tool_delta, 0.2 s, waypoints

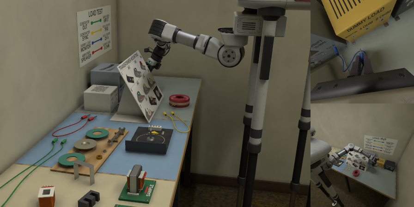R -48 552 2101, -45 89 8, 41 13 90, 10. Base. Camera 640, 0 33 95, 100 -1 0

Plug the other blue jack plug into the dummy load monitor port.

R508494519508499484490
